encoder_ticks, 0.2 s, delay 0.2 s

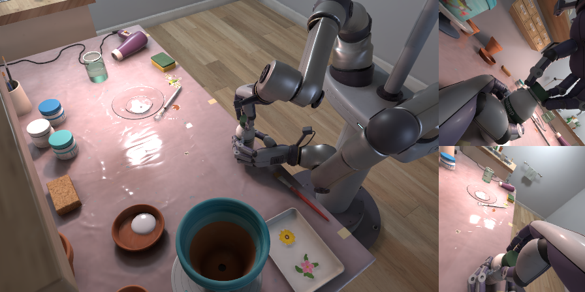R joints -39 68 57 -40 99 143, 554 2 139, 1 0 -100, -6 -100 0, 32, tips 17 26 137, 24 73 138, 6 76 138, -13 68 134. L joints 10 67 114 139 77 -108, 553 -5 62, 32 -95 -5, -95 -32 1, 42, tips 17 -20 137, 25 -78 138, 5 -79 137, -14 -81 133. Camera 887 596 779, -26 -62 -74, -92 39 0
1606,2816,2692,1595,3171,3670,32,17,26,137,24,73,138,6,76,138,-13,68,134,2156,2811,3342,3626,2921,814,42,17,-20,137,25,-78,138,5,-79,137,-14,-81,133

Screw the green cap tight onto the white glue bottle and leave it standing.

1593,2740,2872,1526,3032,3604,46,16,18,137,26,83,138,5,83,138,-14,81,134,2156,2810,3341,3627,2919,816,28,20,-55,126,23,-56,132,5,-67,134,-15,-76,133
